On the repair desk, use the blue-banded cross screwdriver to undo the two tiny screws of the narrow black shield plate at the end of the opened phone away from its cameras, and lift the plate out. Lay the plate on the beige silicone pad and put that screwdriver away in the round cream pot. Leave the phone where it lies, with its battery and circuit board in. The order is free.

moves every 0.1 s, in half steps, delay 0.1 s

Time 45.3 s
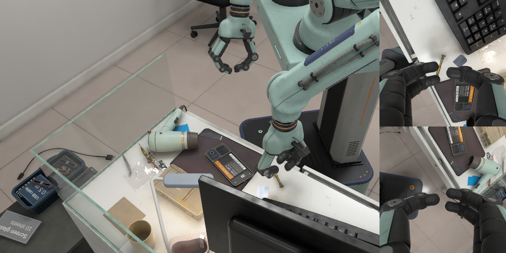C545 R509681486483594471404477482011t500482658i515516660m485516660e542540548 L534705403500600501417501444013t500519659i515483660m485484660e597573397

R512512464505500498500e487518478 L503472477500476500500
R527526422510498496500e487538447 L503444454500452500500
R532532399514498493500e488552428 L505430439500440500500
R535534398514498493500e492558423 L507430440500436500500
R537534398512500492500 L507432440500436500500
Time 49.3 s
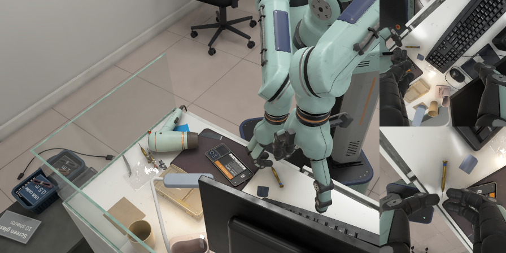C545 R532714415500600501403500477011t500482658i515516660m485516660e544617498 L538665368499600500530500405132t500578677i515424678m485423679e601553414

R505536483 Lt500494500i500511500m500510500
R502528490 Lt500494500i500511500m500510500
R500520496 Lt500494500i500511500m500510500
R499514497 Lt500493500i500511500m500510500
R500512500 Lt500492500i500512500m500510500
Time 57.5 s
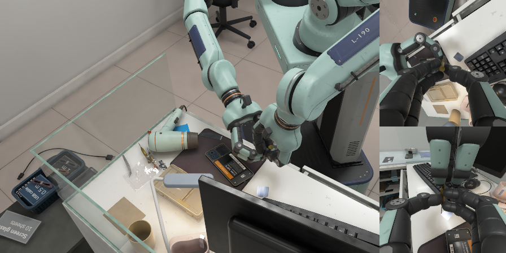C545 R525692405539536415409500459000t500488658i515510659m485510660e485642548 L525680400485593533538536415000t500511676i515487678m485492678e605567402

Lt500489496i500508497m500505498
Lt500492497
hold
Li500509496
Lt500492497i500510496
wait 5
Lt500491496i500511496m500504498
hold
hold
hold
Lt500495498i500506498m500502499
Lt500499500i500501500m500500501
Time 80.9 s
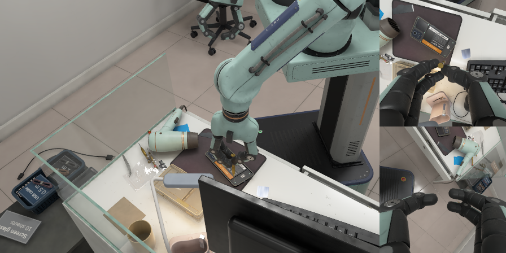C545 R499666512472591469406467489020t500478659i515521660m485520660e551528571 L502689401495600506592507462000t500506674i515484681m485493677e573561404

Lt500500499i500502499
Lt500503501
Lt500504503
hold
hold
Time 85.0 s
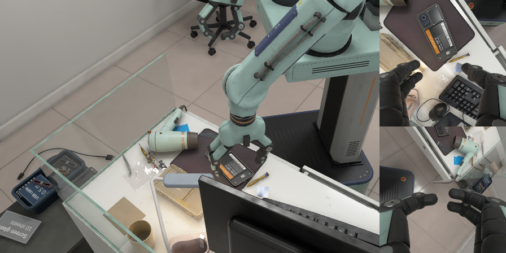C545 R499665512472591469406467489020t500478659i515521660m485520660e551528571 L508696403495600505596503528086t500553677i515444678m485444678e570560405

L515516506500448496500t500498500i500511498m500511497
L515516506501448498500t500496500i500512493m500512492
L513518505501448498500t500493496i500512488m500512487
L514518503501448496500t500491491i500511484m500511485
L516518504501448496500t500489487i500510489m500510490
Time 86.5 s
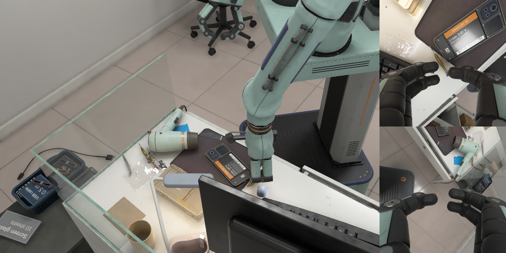C545 R499665512472591469406467489020t500478659i515521660m485520660e551528571 L519710406498600501491499600016t500521659i515483660m485483660e561560407

L517518505499448497500t500499500
L517518507499448497500t500498500i500501500m500501500
L513514505500456500500t500493497i500505498m500505498
L506506500500476500500t500497500i500499500m500499500
Li500499500m500499500
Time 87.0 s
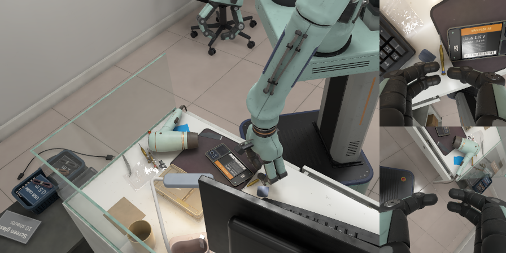C545 R499665512472591469406467489020t500478659i515521660m485520660e551528571 L523714407500600500450500586010t500519657i515486659m485486659e557562406

L500500500
hold
hold
L502512501
L502524501500502500500
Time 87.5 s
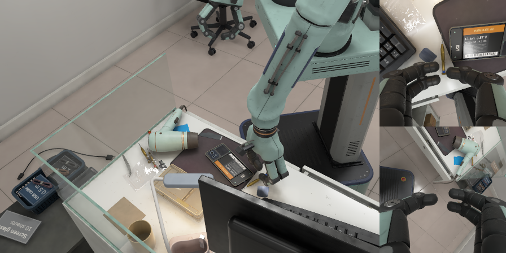C545 R499665512472591469406467489020t500478659i515521660m485520660e551528571 L524714407500600500449500586012t500518659i515484660m485484660e557562406

L502526501
L500520500
L502516501
L502514501
L499512502
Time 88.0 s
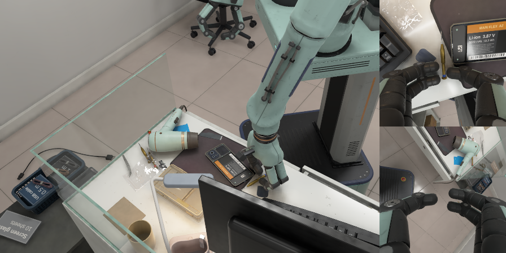C545 R499665512472591469406467489020t500478659i515521660m485520660e551528571 L524720407500600500450500586012t500518659i515484660m485484660e553567404

L497510501
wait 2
Li500499501
Lm500499501
Lt500500501
Lt500497501i500503501m500503501
Lt500495500i500505500m500504500
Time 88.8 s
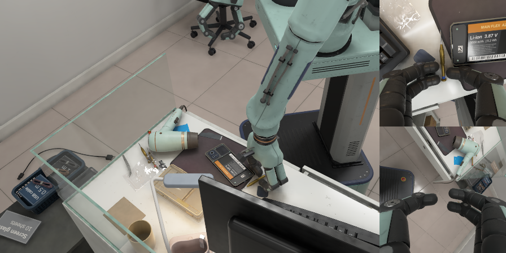C545 R499666512472591469406467489020t500478659i515521660m485520660e551528571 L524721408500600500450500586011t500518658i515484660m485484660e553568403

Lt500495500m500505500
Lt500496500i500505500m500505500
Lt500501500i500500501m500500501
Lt500499499i500501499m500501499
L500504500t500498498i500501498
Li500502499m500502499
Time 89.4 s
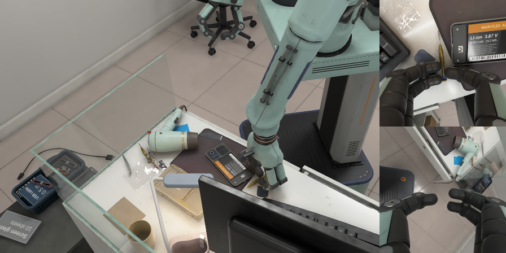C545 R499665512472591469406467489020t500478659i515521660m485520660e551528571 L524721407500600500450500586004t500514658i515488660m485488660e553568404

Lt500497499
hold
hold
L504490500
L509480499500504500500
L512476498500516500500i500502499
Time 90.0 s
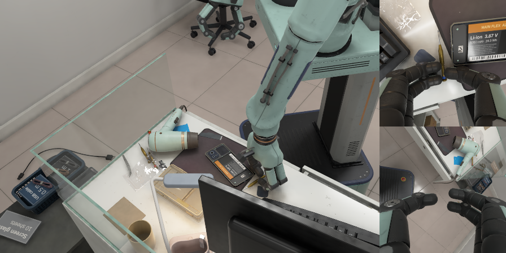C545 R499666512472591469406467489020t500478659i515521660m485520660e551528571 L524721407500600500450500586002t500513658i515489660m485488660e553567404

L512480498500532500500t500498499i500503499m500502499
L512488496500548500500t500497499m500503499
L512496496500562500500t500497498i500503499e517498496
L512500498500570500500t500496498i500503499m500504499e516502493
L512500498500570500500t500495497i500504498m500504498
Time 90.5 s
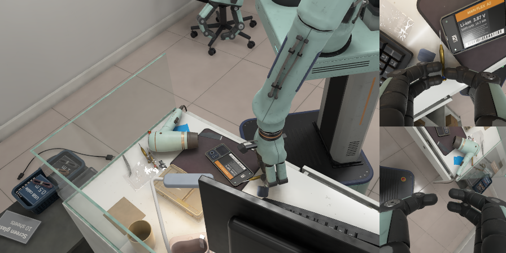C545 R499665512472591469406467489020t500478659i515521660m485520660e551528571 L527717407500600500481500598001t500513658i515490660m485489660e557563405

L511500500500570500500m500505498
L512500498501570498500t500494497
L512500496501570498500
L512500496500570500500i500504498
L512500498500570500500
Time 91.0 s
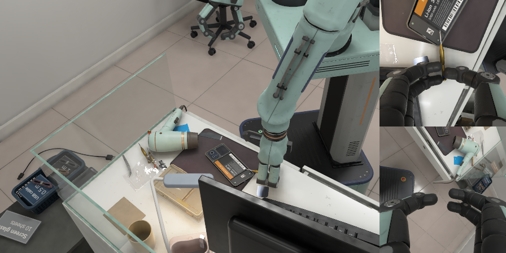C545 R499665512472591469406467489020t500478659i515521660m485520660e551528571 L530717406500600500549500587001t500513658i515490660m485489660e559563405

L512498498500570500500e512500496
L512498498500570500500
L512500498500570500500
L512504498500568500500
L510506497500560500500
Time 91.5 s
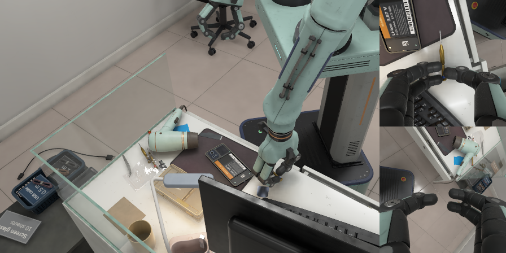C545 R499665512472591469406467489020t500478659i515521660m485520660e551528571 L533717405500600500589500546001t500513658i515490660m485489660e561563404

L507510499500536500500
L503514499
L500518500500502500500
L499516502
L500510500
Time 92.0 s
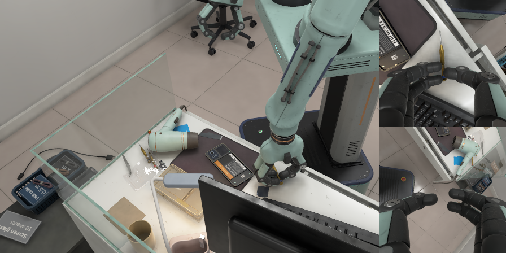C545 R499665512472591469406467489020t500478659i515521660m485520660e551528571 L535720405500600500598500519001t500513658i515490660m485489660e560565403

hold
hold
hold
L500500500
hold
hold
hold
L500500500
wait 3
Rt500502500i500499500m500498500 Lt500496498i500503499m500503499
Rt500501500m500499500 Lt500499500i500501500m500501500
Rt500504498i500497499m500497499 Lt500501500i500499500m500499500
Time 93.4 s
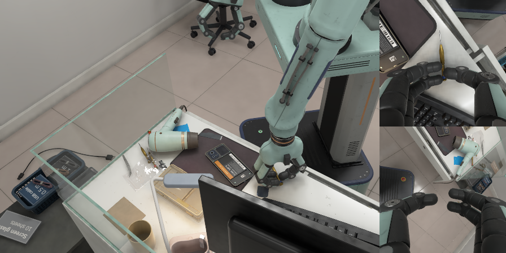C545 R499665512472591469406467489018t500479659i515520660m485519660e551528571 L535721405500600500598500519001t500513658i515490660m485489660e560566402

Rt500501500i500499500m500499500
Rt500499500m500500501 Lt500501500i500498500m500499500
Rt500504499i500497499m500497499 Lt500502500i500498500m500498500
Rt500501501i500499501m500499501 Lt500504500i500496500m500496500
Rt500501500i500500501m500499500 Lt500507500i500493500m500493500
Rt500504498i500496499m500496498 Lt500505500
Rt500500501i500499500m500499500 Lm500497500
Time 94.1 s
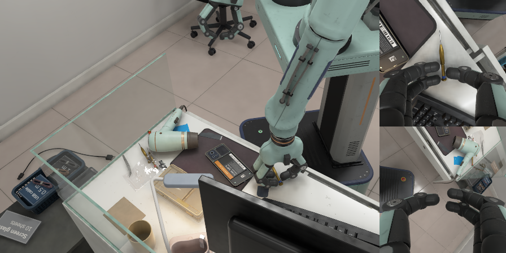C545 R499666512472591469406467489012t500483658i515518660m485517660e551528571 L535721405500600500598500519014t500519658i515483660m485482660e560566402

Rt500501500i500498500m500498500
Rt500498501i500501501m500501501
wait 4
R503504493 L500496500
R512518460501498496500 L501480498
R520530428504498495500 L500464494500504500500
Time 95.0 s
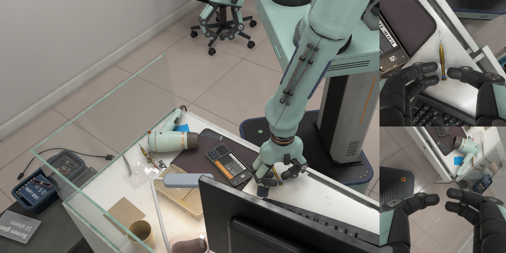C545 R500667509473591469406468489012t500482658i515517660m485516660e551529568 L535719405500600500598500519016t500520658i515481660m485482660e560565403

R523534421507498494500 L500458483500512500500e532468517
R523530427505498493500 L503458477501522498500e542474513
R519526437502498494500 L503456475501528498500
R515524446502498494500 L500454472500530500500
R515522452502496494500 L502452468500532500500
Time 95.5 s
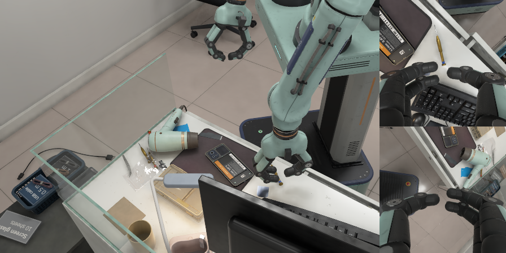C545 R505675491478594473405473486012t500482658i515517660m485516660e549536551 L535708399500600500600500500016t500520658i515481660m485482660e570557408

R514520454501498496500 L503452467502534501500
R516520450501498496500 L503450465502536501500
R517522447504498495500 L504448463500540500500
R518522445504498495500 L503446460500542500500
R518524445502498494500 L502444458500542500500
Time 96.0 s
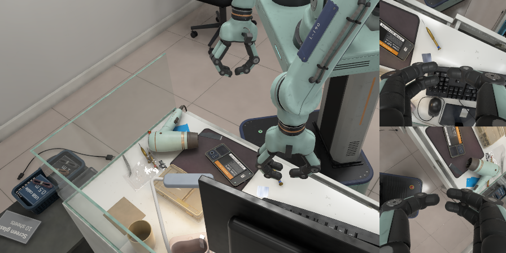C545 R509680479482595476404477483012t500482658i515517660m485516660e548541542 L536695391500600500595500470016t500520658i515481660m485482660e577551412

R521524442502498494500 L503442454500544500500
R522524440502498494500 L503442454500546500500
R525526439503496497500 L504440452501546498500
R527526438504496495500 L505438450501548498500
R528526436502498494500 L503438449500550500500
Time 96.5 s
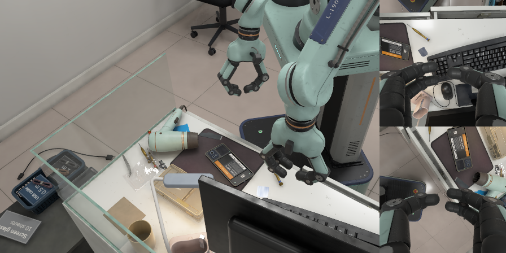C545 R515687463486597479404482480012t500482658i515517660m485516660e548550531 L537680379500600500576500435016t500520658i515481660m485482660e583546418

R527528433502498494500 L504436448500552500500e515492510
R530530432502496494500 L504432448500552500500e515494506
R529530428503496493500 L505442455500544500500
R531534422505498493500 L502468475500526500500
R528532431504498495500
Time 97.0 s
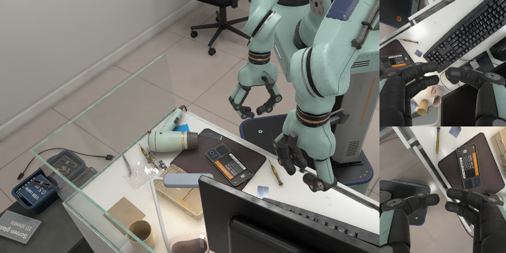C545 R523695445493598482403489478012t500482658i515517660m485516660e548562518 L538664366500600500543500410016t500520658i515481660m485482660e586543421

R520518461
R507504488 L502500501
R500498500498500499500
hold
hold
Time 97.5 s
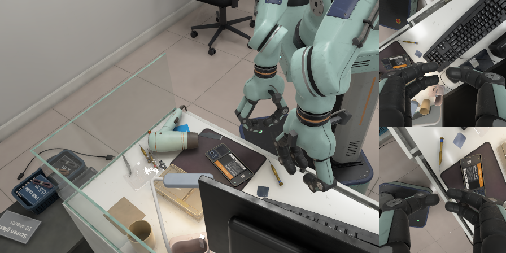C545 R526698438494598484403491477012t500482658i515517660m485516660e549570512 L537664366500600500541500409016t500520658i515481660m485482660e586544421

Lt500506506i500494506m500494506
Lt500523517i500475517m500475517
Lt500551521i500449520m500449520
Lt500558513i500440512m500440512
Lt500543502i500458502m500458502
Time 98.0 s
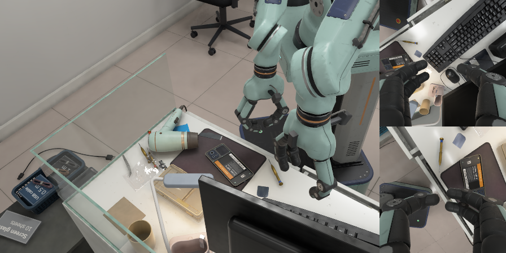C545 R526698438495598483403491477012t500482658i515517660m485516660e549570512 L538664366500600500541500409086t500555679i515446680m485446680e586544421

Lt500523497m500480498
Lt500512496i500489497m500489497
Lt500507498
Li500495499m500495499
hold
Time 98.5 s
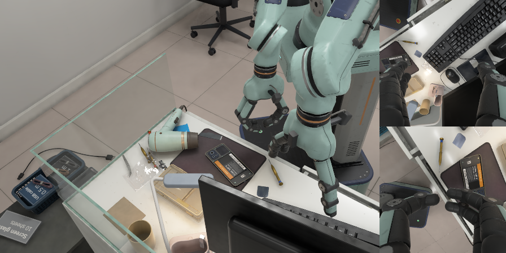C545 R526698438494598483403491477012t500482658i515517660m485516660e549570512 L538664366500600500541500409152t500592676i515410678m485410678e586544421

Re490500504 L500500500
hold
Re480500507
Lt500499500i500501500m500501500
R505512483505500498500 Lt500495500i500504500m500504500
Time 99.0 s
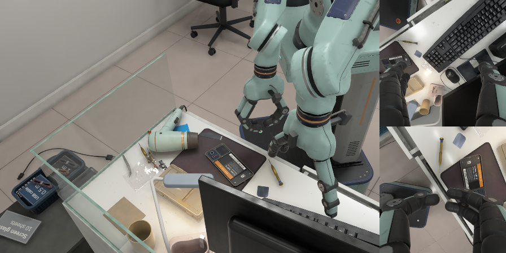C545 R526698438494598483403491477012t500482658i515517660m485516660e546570513 L538664366500600500541500409152t500592677i515410678m485410678e586544421

R513528456510500496500 Lt500492500i500507500m500508500
R518540440515502495500 Lt500490500i500509500m500510500
R516536444512502496500 Lt500490500i500510500m500510500
R515532452510502497500 Lt500491500i500511500m500510500
R513528456510502497500 Lt500493500i500511500m500510500
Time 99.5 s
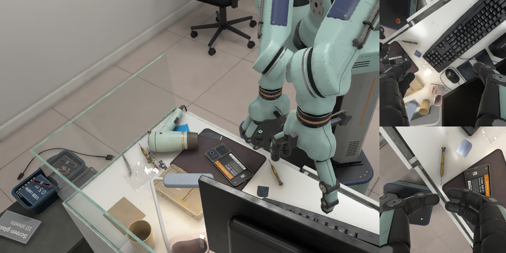C545 R529705427498600493403496477012t500482658i515517660m485516660e548585505 L538664366500600500541500409134t500579677i515422679m485423679e586544421

R513530458510502497500 Lt500494500i500510500m500510500
R509534461508500497500 Lt500494500i500510500m500511500
R510540465 Lt500494500i500511500m500511500
R508542469503500499500e498598488 Lt500493500i500511500m500511500
R505536476e494578493 Lt500492500i500511500m500511500
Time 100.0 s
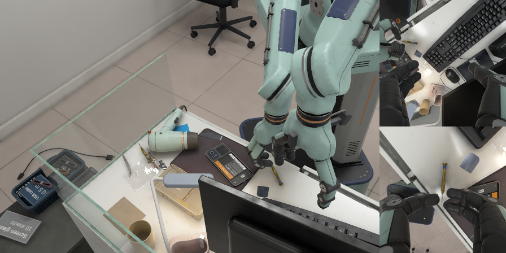C545 R533715416500600501403500478012t500482658i515517660m485516660e550615496 L538664366500600500541500409105t500568677i515440678m485440678e586544421

R501528487e494550498 Lt500492500i500511500m500511500e498498499
R500520494 Lt500491500i500511500m500511500
R500522500 Lt500491500i500511500m500511500
R499510497 Lt500491500i500511500m500512500
R500512500 Lt500491500i500512500m500512500
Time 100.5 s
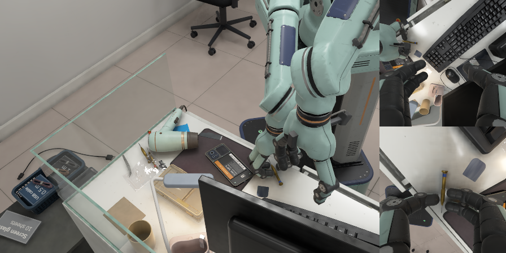C545 R533721414500600501402501478012t500482658i515517660m485516660e550624496 L538664366500600500541500409076t500555677i515456679m485457679e586543421

Lt500491500i500512500m500512500
Ri500500501 Lt500490500i500512500m500512500
Rt500500501m500501501 Lt500489499i500512499m500512499
Lt500489499i500512499m500512499
Ri500501501 Lt500489500i500506500m500506500
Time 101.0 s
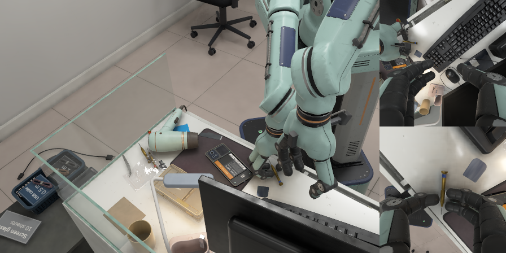C545 R533721414500600501402500478011t500482658i515516659m485516660e550625496 L538664366500600500541500409046t500541677i515472678m485473678e586543421

Ri500501501 Lt500489500i500505500m500505500
Rm500501501 Lt500489500i500503500m500503500
Lt500489500i500503500
Ri500501502m500502501 Lt500497499i500504499m500504499
Rt500499501 Lt500491496i500510497m500509497
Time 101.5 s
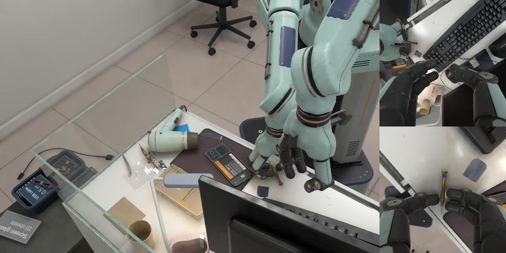C545 R533721414500600501402500478011t500483658i515516660m485516660e550624496 L538664366500600500541500409022t500524676i515480678m485480678e586543421

Ri500502502 Lt500498500i500500501m500500501
R500504504 Lt500498500i500501500m500501500
R499502508 Lt500494499i500503499m500503499
Lt500501501i500497500m500497500
R500506504 Lt500501502m500496501
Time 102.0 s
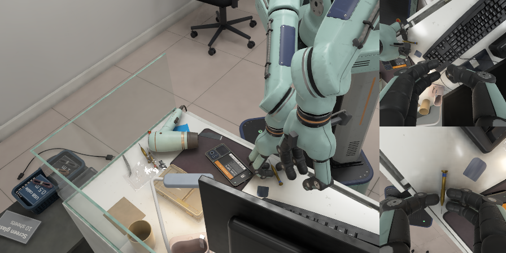C545 R533721414500600501402500478012t500482659i515516660m485517660e549623496 L538664366500600500541500409011t500519675i515485677m485485677e586543421

Lt500503502
Ri500502501 Li500498501
Rm500500501
hold
Rm500499500
Rt500503500i500497500m500497500
Rt500505500i500495500m500495500
Rm500495500
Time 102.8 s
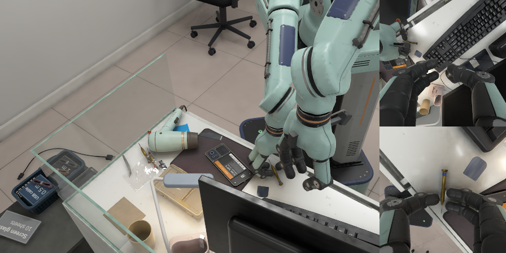C545 R533721415500600501402500478010t500483659i515515660m485516660e549622496 L538664366500600500541500409019t500521677i515480678m485480678e586543421

Rt500504500i500495500m500495500
Rt500503500i500495500m500495500
Rt500499500i500500501m500500501
Rt500501499i500499499m500499499
R501506503t500502498
Ri500498499m500498499
hold
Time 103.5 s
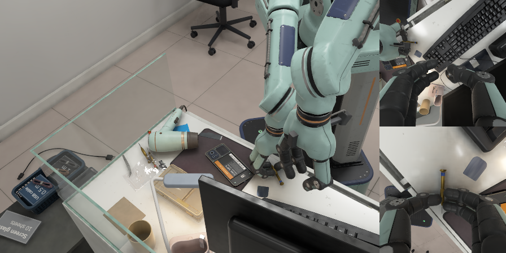C545 R533721415500600501402500478001t500487658i515511659m485511659e549622496 L538664366500600500541500409019t500521677i515480678m485480678e586543421

hold
R499482502498500499500
R497462503496500499500
R493460501489498496500t500502499
R495474502481496493500t500503499m500498499
R497482503478496489500i500498499
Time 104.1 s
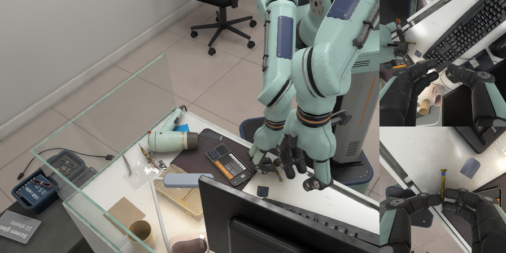C545 R532716415502600495403501477000t500487658i515510659m485510660e545608499 L538664366500600500541500409019t500521677i515480678m485480678e586543421

R497482503477496488500t500504498i500497499m500497499
R493476501471496486500
R487466499461494484500t500505497i500496498m500496498
R484462496454492481500i500495498
R485464494449492482500
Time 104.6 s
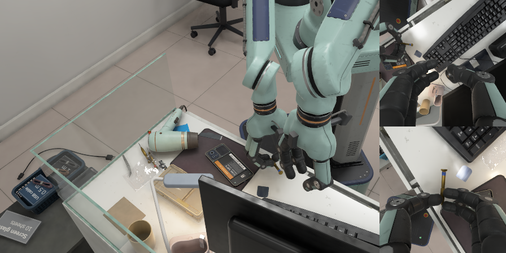C545 R531710414512595473404505473000t500488658i515510660m485510660e532595507 L538664366500600500541500409019t500521677i515480678m485480678e586543421

R485466490449492482500m500496498
R486468486451494482500e384538578
R487472484451494482500e389568578
R487474484453494483500e392598580
R485472483452494485500e400624583
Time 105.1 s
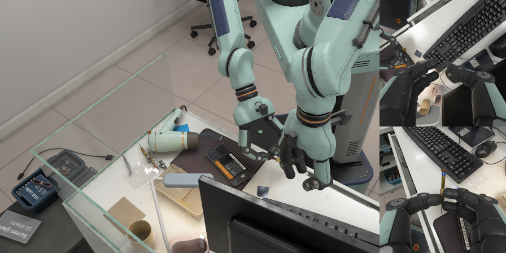C545 R528700410529570434407504464000t500488658i515510660m485510660e498603530 L538664366500600500541500409019t500521677i515480678m485480678e586544421

R486472481454494486500
R488474482455494484500
R487478484460496486500
R489486491473498491500
hold
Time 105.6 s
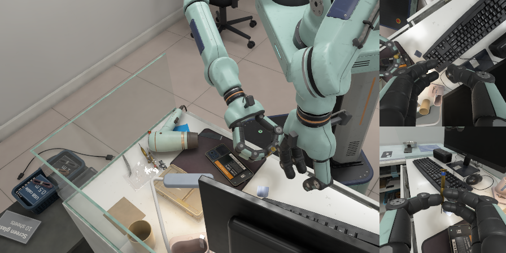C545 R525693405538541417409501459000t500488658i515509660m485510660e486631544 L537664366500600500541500409019t500521677i515480678m485480678e586543421

hold
hold
R500502500
hold
L497502512504500501500
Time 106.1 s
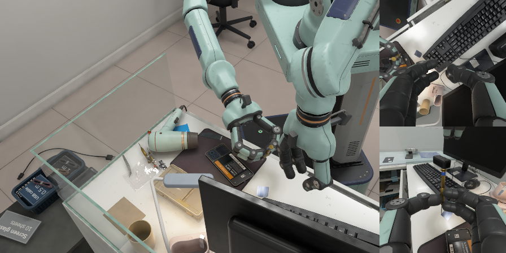C545 R524692405539536415409500459000t500488658i515510660m485510660e485637546 L537664366500600500541500409019t500521677i515480678m485480678e586543421

L484510545515500506500
L472518579523500512500
L467522592529500514500
L467522592531500515500e518516483
L469524587532500517500
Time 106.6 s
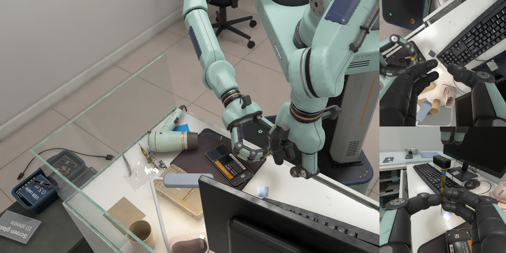C545 R524692405539536415409500459000t500488658i515510660m485510660e485637546 L532667382492598517541518411019t500521677i515480678m485480678e587545419

L474526576528500516500
L479526556518500509500
L484528539
L490534524
L493534517
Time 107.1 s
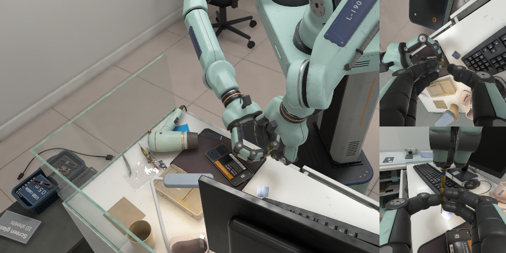C545 R524693405539536415409500459000t500488658i515510660m485510660e485637546 L526675398485593532538535415019t500521677i515480678m485480678e589550414

L497520507
L499506504
hold
hold
L499506504
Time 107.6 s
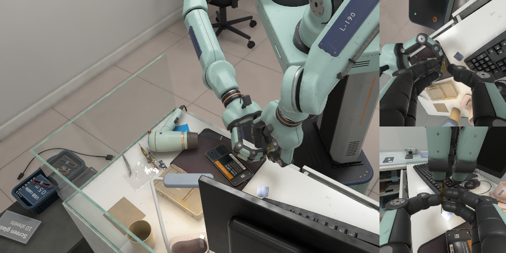C545 R524692405539536415409500459000t500488658i515510660m485510660e485637546 L525678400484593532538536415019t500521677i515480678m485480678e589551412

L497512507
hold
hold
L500500500
hold
hold
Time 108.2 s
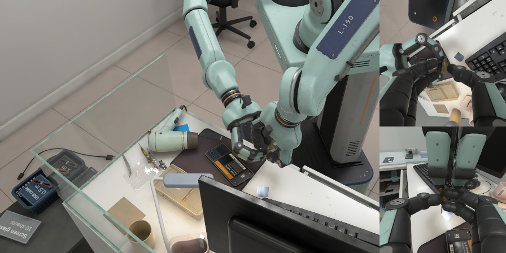C545 R524693405539536415409500459000t500488658i515510660m485510660e485637546 L525680401484593532538536415019t500521677i515480678m485480678e589552412

Lt500491500i500517493m500514496
hold
Lt500492500i500516493m500513497
Lt500494500i500514494m500507499
Lt500492498i500515491m500503499
Lt500489497i500515491
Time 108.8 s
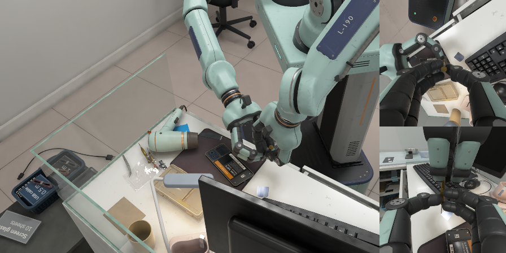C545 R524693405539536415409500459000t500488658i515510660m485510659e485637546 L525680401484593532538536415000t500515678i515494673m485495675e589552412

Lt500486495i500515491
Lt500484493i500515491
Ri500495496m500497499 Lt500483491
Lt500482490
hold
